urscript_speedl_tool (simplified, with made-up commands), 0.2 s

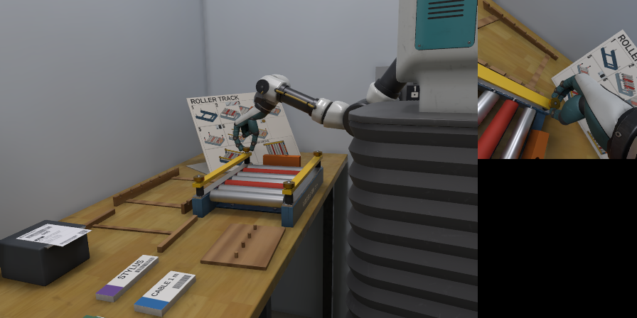R 15 270 1347, 0 100 -1, -90 0 44, 19, tips 14 29 124, 24 63 125, 6 63 126, -10 43 56, -22 42 51. Base. Camera 380, -1 22 97, 100 4 0

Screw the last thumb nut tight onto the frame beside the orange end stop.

speedl(in_tool([0.000, 0.000, 0.000, -0.01, -0.02, 2.02]), a=5)
rq_move(244)
set_thumb([0.000, 0.000, 0.000])
set_index([0.000, 0.000, 0.000])
set_middle([0.000, 0.000, 0.000])
set_ring([0.000, 0.000, 0.000])
set_little([0.000, 0.000, 0.000])
set_base([0.000, 0.000, 0.00])
